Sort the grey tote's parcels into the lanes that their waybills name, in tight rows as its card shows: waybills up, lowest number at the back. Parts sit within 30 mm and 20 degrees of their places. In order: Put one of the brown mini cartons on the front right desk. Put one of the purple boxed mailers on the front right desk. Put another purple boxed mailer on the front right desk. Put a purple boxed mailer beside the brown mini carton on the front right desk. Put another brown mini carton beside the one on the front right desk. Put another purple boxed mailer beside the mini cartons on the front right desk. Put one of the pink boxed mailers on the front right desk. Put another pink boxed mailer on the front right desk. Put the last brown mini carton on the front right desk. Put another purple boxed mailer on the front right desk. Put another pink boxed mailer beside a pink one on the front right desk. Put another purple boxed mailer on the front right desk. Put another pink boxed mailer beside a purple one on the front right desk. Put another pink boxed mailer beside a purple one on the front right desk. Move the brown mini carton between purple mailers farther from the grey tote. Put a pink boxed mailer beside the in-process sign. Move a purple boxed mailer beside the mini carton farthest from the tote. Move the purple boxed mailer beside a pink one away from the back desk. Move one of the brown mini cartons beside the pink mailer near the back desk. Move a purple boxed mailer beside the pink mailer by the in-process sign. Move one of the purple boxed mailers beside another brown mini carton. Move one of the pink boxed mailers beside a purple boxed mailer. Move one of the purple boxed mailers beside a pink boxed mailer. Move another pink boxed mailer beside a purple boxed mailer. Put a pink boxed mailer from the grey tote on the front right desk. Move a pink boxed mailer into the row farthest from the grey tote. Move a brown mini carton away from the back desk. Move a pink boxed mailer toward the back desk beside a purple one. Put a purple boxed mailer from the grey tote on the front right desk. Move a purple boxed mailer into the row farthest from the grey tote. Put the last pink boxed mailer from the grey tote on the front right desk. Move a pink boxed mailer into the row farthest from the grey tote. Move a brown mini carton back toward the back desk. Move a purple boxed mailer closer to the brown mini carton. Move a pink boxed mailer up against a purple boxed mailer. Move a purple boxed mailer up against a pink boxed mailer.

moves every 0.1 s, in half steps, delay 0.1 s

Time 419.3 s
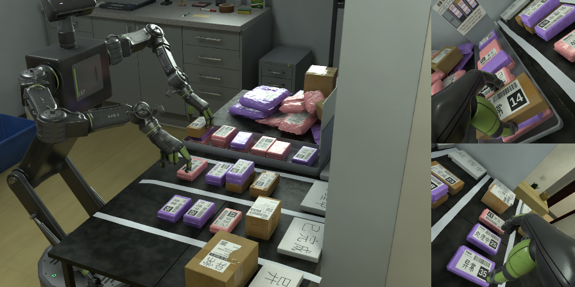C526 R462722649506600497590493457084t514497625i523597625m507596625r490540566l479539559e374666615 L478742782506600497410507542060t515491625i524416626m506416625r490460563l479461557e422662855

R473494450 L498492499
R462490427 L497466497r500500497l500500498
R455490415e429484473 L496440488501498498500i498518498r500500497l500500498
R452490407 L490440454
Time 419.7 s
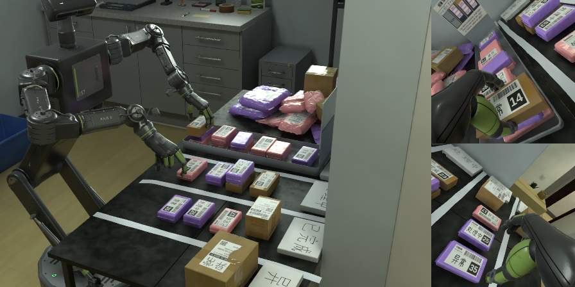C526 R457720637506600497590493457084t514497625i523597625m507596625r490540566l479539559e361664610 L478738781506600497410507542060t515491625i524416625m507416625r490460560l479461554e419662857

R452492407 L488454420t503466493r500499498l500499498
R454498406 L485474397
R454500406 L485486389
R454502406 L482494386499502502500r499499499l500499499
